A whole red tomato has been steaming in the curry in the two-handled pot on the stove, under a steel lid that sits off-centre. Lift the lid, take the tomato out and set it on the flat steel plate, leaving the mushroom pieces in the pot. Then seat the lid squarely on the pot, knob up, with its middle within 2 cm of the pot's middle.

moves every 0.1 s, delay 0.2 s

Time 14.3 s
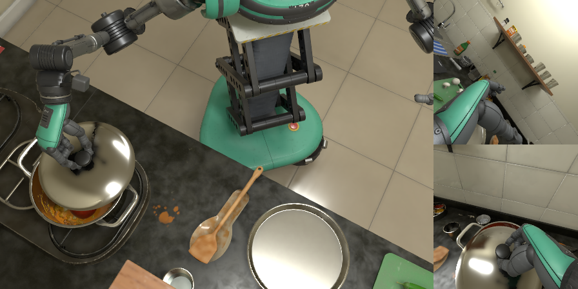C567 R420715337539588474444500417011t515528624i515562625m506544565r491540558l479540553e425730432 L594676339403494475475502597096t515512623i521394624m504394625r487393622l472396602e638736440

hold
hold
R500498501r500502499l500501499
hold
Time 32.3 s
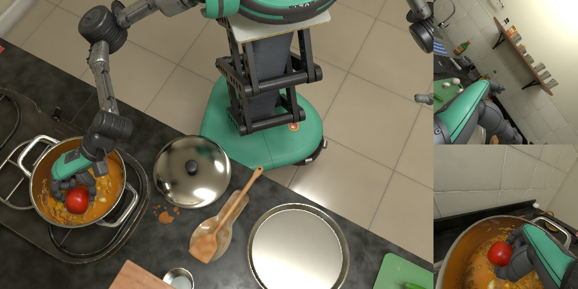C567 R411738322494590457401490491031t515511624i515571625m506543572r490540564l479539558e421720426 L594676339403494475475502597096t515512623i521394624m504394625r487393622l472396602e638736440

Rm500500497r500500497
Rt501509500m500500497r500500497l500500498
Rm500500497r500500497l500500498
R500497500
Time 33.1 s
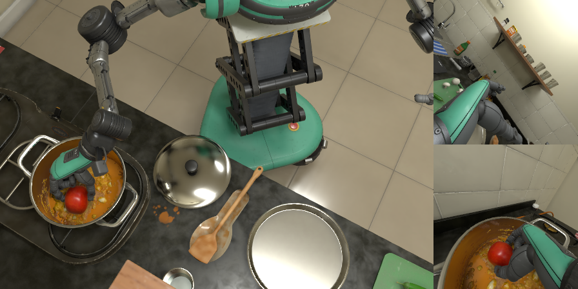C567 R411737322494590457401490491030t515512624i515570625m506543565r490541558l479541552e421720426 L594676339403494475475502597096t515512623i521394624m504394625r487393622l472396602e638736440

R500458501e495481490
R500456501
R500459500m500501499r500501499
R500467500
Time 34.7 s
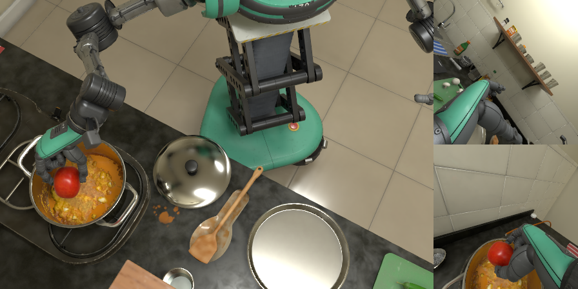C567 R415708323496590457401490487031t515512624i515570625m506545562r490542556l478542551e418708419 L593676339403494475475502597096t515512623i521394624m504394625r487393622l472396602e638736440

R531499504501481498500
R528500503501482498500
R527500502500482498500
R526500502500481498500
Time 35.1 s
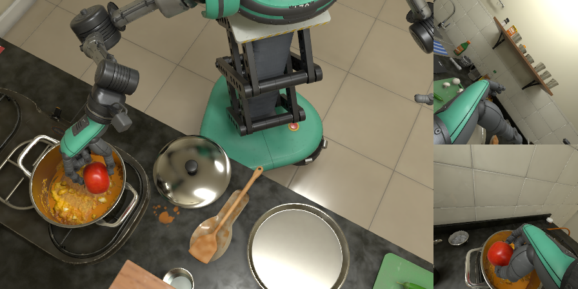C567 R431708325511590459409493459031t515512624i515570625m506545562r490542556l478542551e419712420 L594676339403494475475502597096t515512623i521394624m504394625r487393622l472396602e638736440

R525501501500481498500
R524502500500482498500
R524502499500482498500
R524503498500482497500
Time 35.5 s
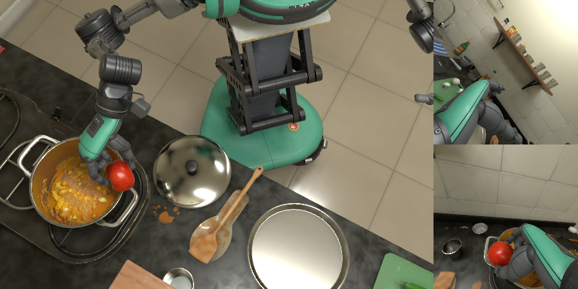C567 R442708326524590464423495436031t515512624i515570625m506545562r490542556l478542551e420717421 L594676340403494475475502597096t515512623i521394624m504394625r487393622l472396602e638736440

R524503498500482497500
R524504498500481498500e501501500
R524504497500481498500e500498499
R525505496500482498500
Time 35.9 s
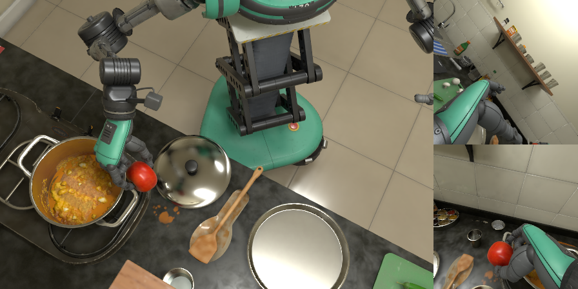C567 R453710325536589472443497418031t515512624i515570625m506545562r490542556l478542551e421719421 L594676339403494475475502597096t515512623i521394624m504394625r487393622l472396602e638736440

R526506495500482498500
R527507494500482498500
R529508493500482498500
R533510491500482498500
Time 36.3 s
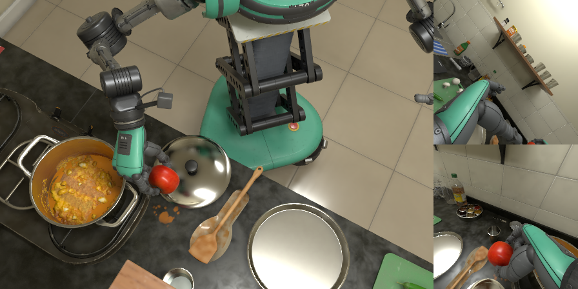C567 R463712324543588482464499407031t515512624i515570625m506545562r490542556l478542551e421718420 L594676340403494475475502597096t515512623i521394624m504394625r487393622l472396602e638736440

R537513489500483498500
R541516487500488498500
R544519485500493499500t502509500r500501500
R545521484e509494475
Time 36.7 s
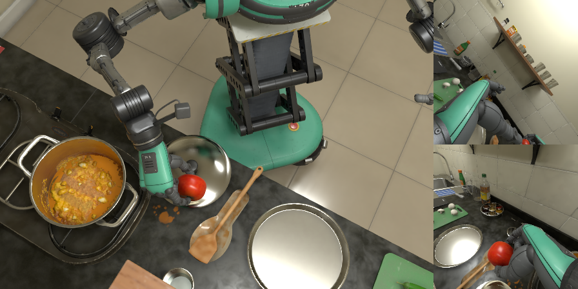C567 R480718320549587496492500400031t514512624i515570625m506545562r490542556l478542551e421713415 L593676339403494475475502597096t515512623i521394624m504394625r487393622l472396602e638736440

R545521483500500499500
R548521483
R548520483
R548520483499501500500
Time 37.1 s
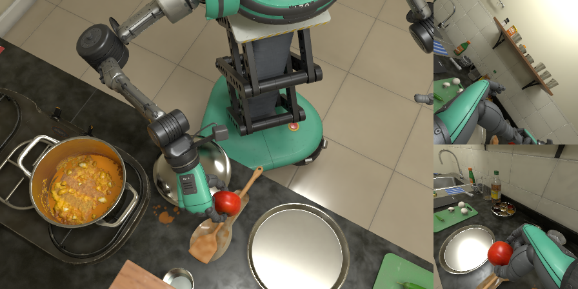C567 R499727313550587499497501400031t515512625i515570625m506545562r490543556l478542551e425711405 L593676339403494475475502597096t515512623i521394624m504394625r487393622l472396602e638736440

R548520483
R547523484
R545526485
R542531486
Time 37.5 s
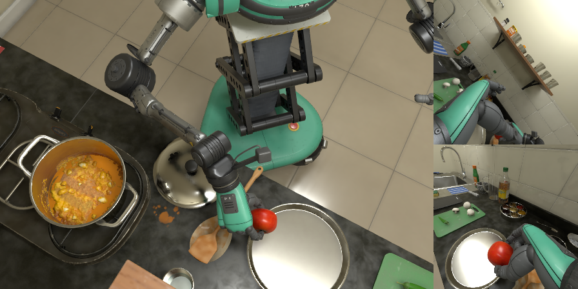C567 R520736306550587499497500400031t516512625i515570625m506545562r490543556l478542551e440722393 L594676339403494475475502597096t515512623i521394624m504394625r487393622l472396602e638736440

R538536488
R531540491
R524541493
R516536495t500509499i501492499
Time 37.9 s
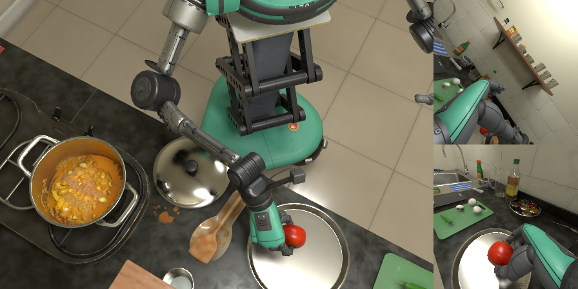C567 R537750301550587499497500400031t516512625i515570625m506545562r490543556l478542551e455729387 L594676339403494475475502597096t515512623i521394624m504394625r487393622l472396602e638736440

R510528498t500507499i501494499
R505519499t500502500i500498500
R503512500t500499500i500500499
R501505500t500498500i500501499
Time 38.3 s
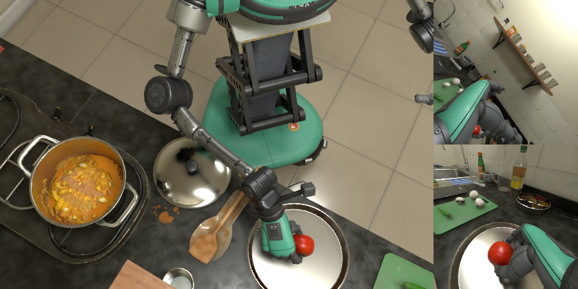C567 R543764299550587499497500400031t515512624i515571625m506545562r490543556l478542551e462734387 L594676339403494475475502597096t515512623i521394624m504394625r487393622l472396602e638736440

Rt500498500i500502500
Rt500498500i500502500
Rt500495500i500507501m500499502r500499501l500499501
R500500500t500491500i500515501m500499506r500500503l500500503
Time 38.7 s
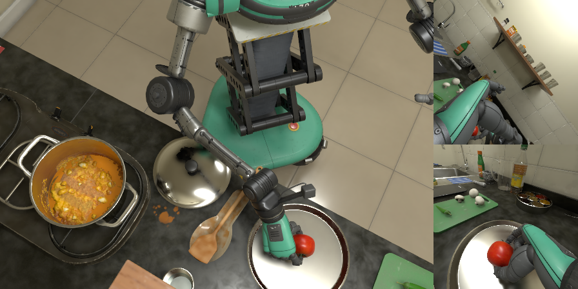C567 R544766299550587498496500400035t515509625i515573625m506545562r490543556l478542551e463736388 L594676340403494475475502597096t515512623i521394624m504394625r487393622l472396602e638736440

Rt500489500i500517500r500498506l500499503
Rt500494500i500512500m500500506r500499503l501498506
Rt500499500m500500506r500497504
R500498500t500503500i500502500r500498504l500500503
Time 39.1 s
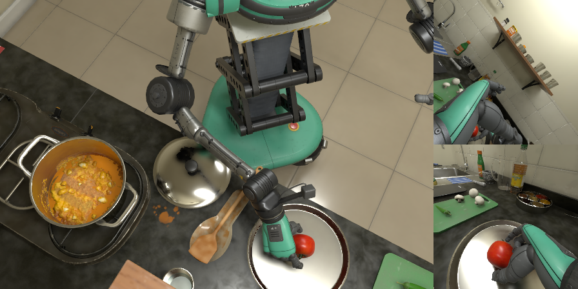C567 R544767299550587498496500400050t515501625i515586626m506544567r490542559l478541554e463736388 L594676339403494475475502597096t515512623i521394624m504394625r487393622l472396602e638736440

R499493501m500499504l500500502
R498485501
R497473503m500500501r500501501e493490495
R493464505t500502500i500498500r500501501
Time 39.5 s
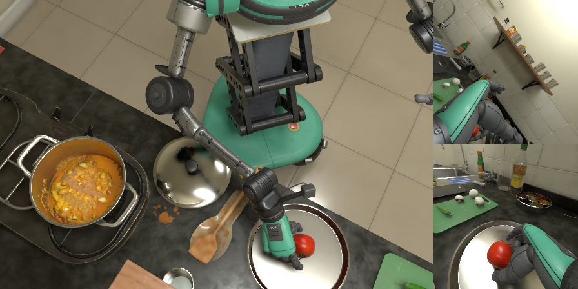C567 R544766299550587498496500400052t515501625i515592626m506544573r490539564l478540558e463735388 L594676339403494475475502597096t515512623i521394624m504394625r487393622l472396602e638736440

R485463511t500507500i500493500
R476467517t500511500i500489500
R466480524t500511500i500489500
R459493529t500501500i500499500
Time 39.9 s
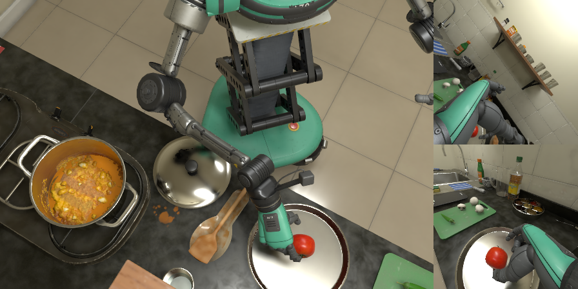C567 R539751303550587498496500400045t515505625i515587626m506544574r490540566l478539559e458731387 L594676339403494475475502597096t515512623i521394624m504394625r487393622l472396602e638736440

R456501532t500505500i501494500m500500498r500500499l501500499
R455504532t500502500i500498500m499500500r500500501l500500501
R455505532m500500501r500500501
R457505531t500501500i500497500m500500501l500500501e454458536
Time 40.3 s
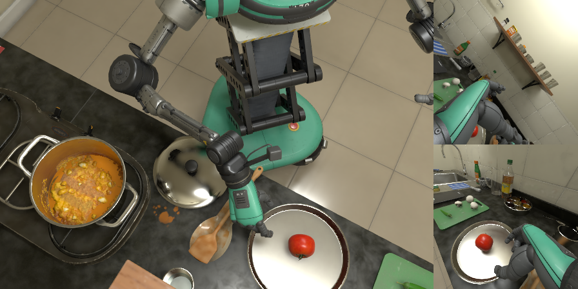C567 R521747314550587497496499400034t515513625i515579626m506544573r490540565l479539559e441728397 L594676339403494475475502597096t515512623i521394624m504394625r487393622l472396602e638736440

R467504525i500500499
R477503518
R480503513501500501500i500502500e481447511
R484502512500499501500e488421500
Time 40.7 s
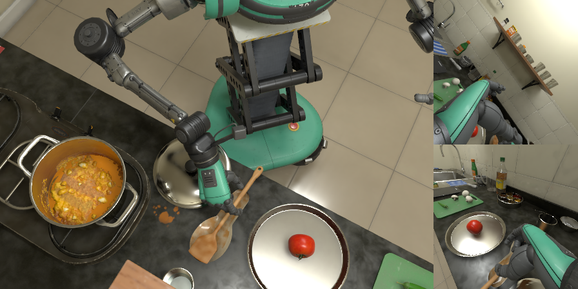C567 R506749325550587497496499400031t515514625i515577625m506544574r490540566l479539560e422713411 L593676340403494475475502597096t515512623i521394624m504394625r487393622l472396602e638736440

R482502515500498501500e499402497
R470503522
R459503528501500501500
R454503531501500501500
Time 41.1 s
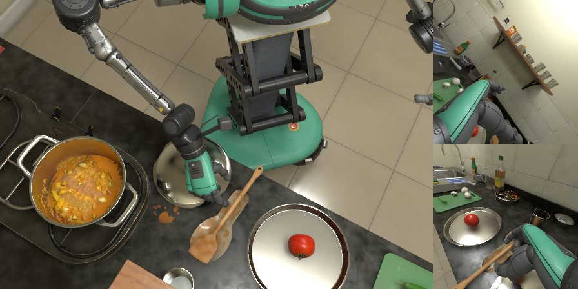C567 R499750331549587498497499400032t515515625i515579625m506544574r490540566l479539560e417682413 L594676339403494475475502597096t515512623i521394624m504394625r487393622l472396602e638736440

R455504531501499501500
R459504529500499501500
R465504525500499502500
R474504518
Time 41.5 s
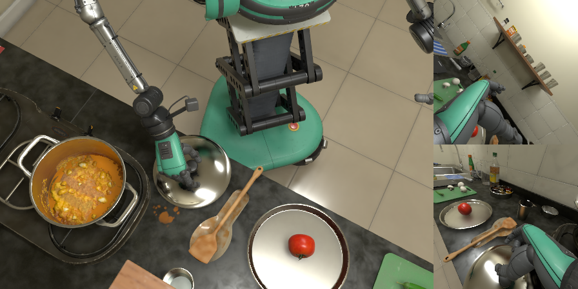C567 R478752345548588499498500400032t515515625i515579625m506544574r490540566l479539560e420659424 L593676340403494475475502597096t515512623i521394624m504394625r487393622l472396602e639736440

R484503512
R492501505
hold
R500500500
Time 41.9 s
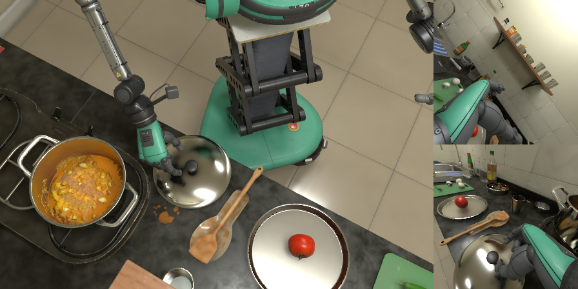C567 R469753351547588499498500400032t515515625i515579625m506544574r490540566l479539560e421654433 L594676340403494475475502597096t515512623i521394624m504394625r487393622l472396602e639736440

hold
R501501500
R503506501
R506513502
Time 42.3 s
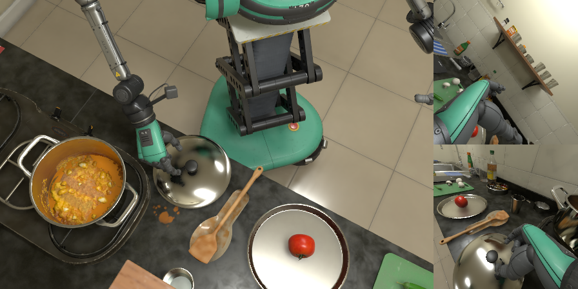C567 R468753352547588499499500400032t515515625i515579625m506544574r490540566l479539560e422653432 L594676339403494475475502597096t515512623i521394624m504394625r487393622l472396602e639736440

R509519502
R511522502
R510519501
R508515501t500504500i500497500
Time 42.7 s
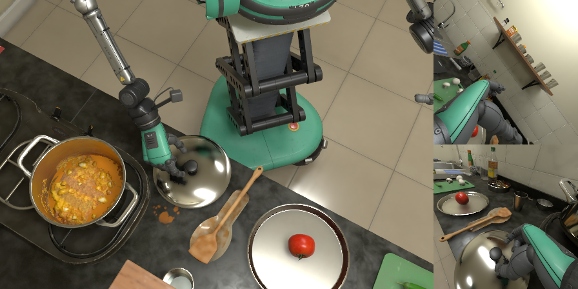C567 R471759352547588499499500400032t515515625i515579625m506544574r490540566l479539560e418660433 L594676340403494475475502597096t515512623i521394624m504394625r487393622l472396602e639736440

R506511500t500505500i500495500
R505508500t500505500i500495500
R503504500t500505500i500495500
R501501500t500505500i500495500
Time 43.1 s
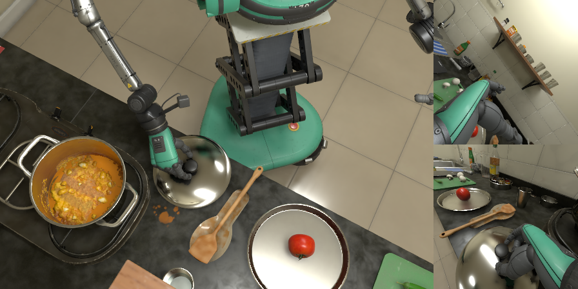C567 R474766353547588499499500400026t515518625i515575625m506544574r490540566l479539560e415671433 L594676340403494475475502597096t515512623i521394624m504394625r487393622l472396602e639736440

Rt500505500i500495500
Rt500505500i500495500
Rt500505500i500495500
Rt500505500i500497500
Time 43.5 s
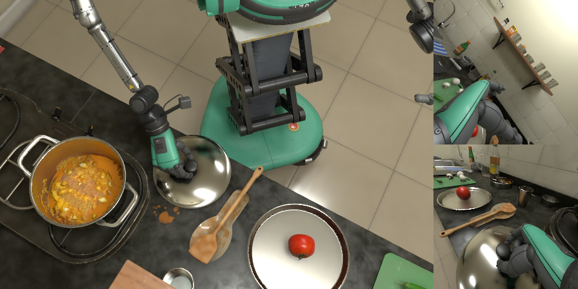C567 R475766353546589499499500400018t515524625i515570626m506544574r490540566l479539560e414673432 L594676340403494475475502597096t515512623i521394624m504394625r487393622l472396602e639736440

Rt500506500i500500499
Rt500504499i500496499
Rt501507498i501490498m500500498r500500498l500500498
Rt501507498i501488498m500500497r500500497l501500497
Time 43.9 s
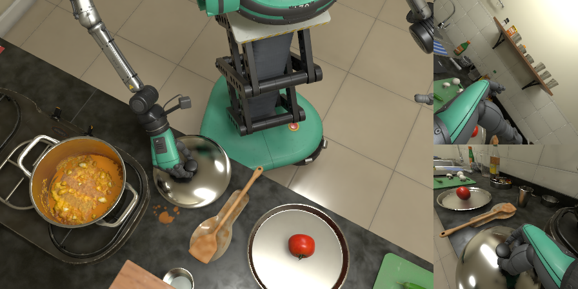C567 R475766353547589499499500400013t515528625i515568626m506544574r490540566l479539560e414673432 L594676339403494475475502597096t515512623i521394624m504394625r487393622l472396602e639736440

Rt501509498m500500497r500500497
Rt501510497i501491498m500500497r500500497l501501497
Rm500500497r500500497
Rt501509498i501492498m500500497r500500497l500500498
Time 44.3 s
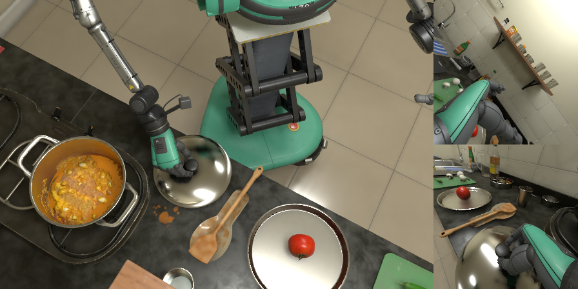C567 R475767353547589499499500400009t515530624i515564625m506544571r490540563l479539557e414673432 L594676339403494475475502597096t515512623i521394624m504394625r487393622l472396602e639736440

Rm500500497r500500497l500500498
R500498501
Rm500500497r500501497l500501498
hold
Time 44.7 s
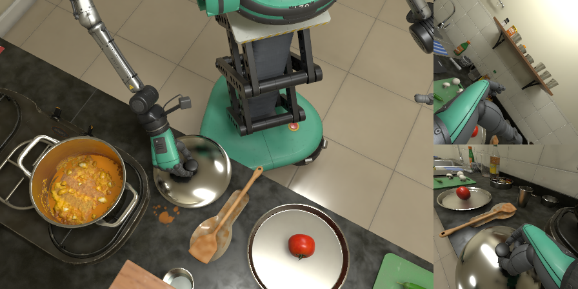C567 R475767353547589499499500400009t515530624i515564625m506544567r490540560l479540554e414673432 L594676339403494475475502597096t515512623i521394624m504394625r487393622l472396602e639736440

Rm500500497l500501498
Rm500501498r499501498
hold
Re498503504
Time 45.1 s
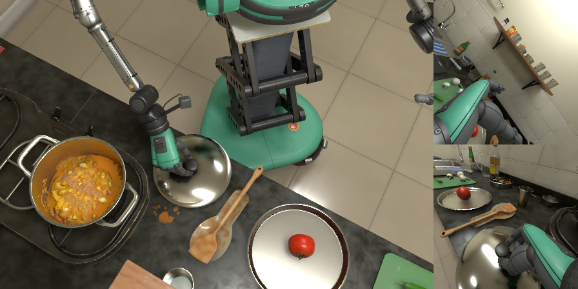C567 R475766353547589499499500400009t515530624i515564625m506544564r491541557l479541552e414672433 L594676339403494475475502597096t515512623i521394624m504394625r487393622l472396602e639736440

Rm500501499r500502499e497507507
Re498510506
Re498510507
hold
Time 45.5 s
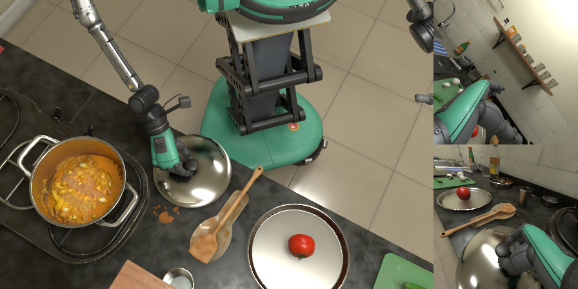C567 R475766353547589499499500400010t515530624i515564625m506545563r490542556l478541551e414674434 L594676339403494475475502597096t515512623i521394624m504394625r487393622l472396602e638736440

hold
hold
R500491501e501494503
R500481500e502487506
